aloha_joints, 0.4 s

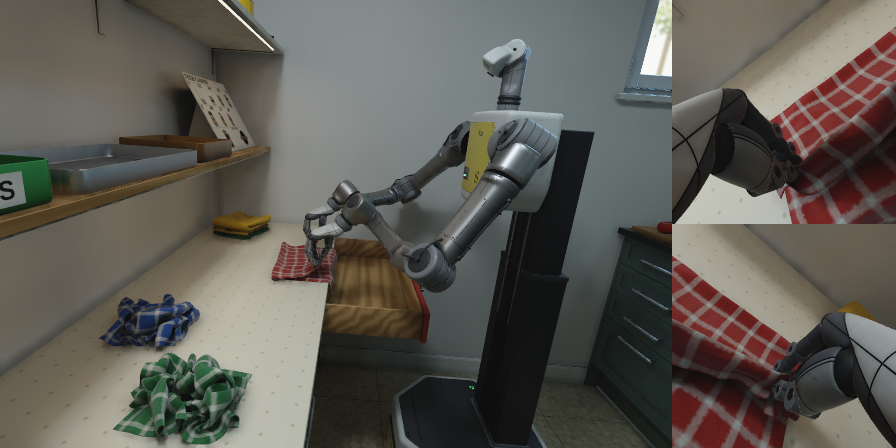R joints 25 45 -46 107 16 -61 54, 641 -249 857, 8 1 -100, 99 10 8, 0, tips 19 52 131, 27 62 137, 5 57 136, -11 51 131. L joints 30 15 -56 101 -5 -87 68, 600 14 863, 9 0 -100, -99 -6 -9, 0, tips 18 -45 134, 26 -53 135, 9 -59 136, -11 -51 132. Torso joints 800. Base. Camera 518 1193 1313, 2 -96 -26, -100 -4 7
[0.530, 0.269, -0.979, 1.770, -0.093, -1.517, 1.195, 0.00, 0.018, -0.045, 0.134, 0.026, -0.053, 0.135, 0.009, -0.059, 0.136, -0.011, -0.051, 0.132, 0.431, 0.793, -0.805, 1.864, 0.284, -1.057, 0.938, 0.00, 0.019, 0.052, 0.131, 0.027, 0.062, 0.137, 0.005, 0.057, 0.136, -0.011, 0.051, 0.131, 0.800, 0.000, 0.000, 0.000]

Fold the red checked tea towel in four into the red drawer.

[0.539, 0.255, -0.943, 1.785, 0.012, -1.588, 1.153, 0.00, 0.023, -0.082, 0.114, 0.019, -0.033, 0.124, 0.006, -0.044, 0.129, -0.011, -0.051, 0.132, 0.509, 0.823, -0.840, 1.869, 0.473, -1.171, 0.909, 0.00, 0.022, 0.080, 0.114, 0.020, 0.035, 0.124, 0.006, 0.046, 0.129, -0.011, 0.052, 0.131, 0.800, 0.000, 0.000, 0.000]
